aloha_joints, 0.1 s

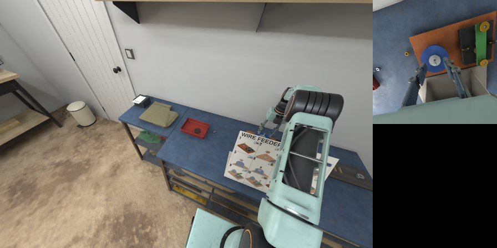R joints 6 59 -9 59 9 63 -12, 674 -114 930, 1 0 -100, -4 -100 0, 53. Torso joints 405. Base. Camera -4 165 1544, 65 26 -71, 37 -93 0
[0.100, 1.022, -0.159, 1.029, 0.155, 1.092, -0.216, 0.38, 0.405, 0.000, 0.000, 0.000]

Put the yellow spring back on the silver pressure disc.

[0.097, 0.988, -0.134, 0.990, 0.125, 1.163, -0.314, 0.38, 0.405, 0.000, 0.000, 0.000]
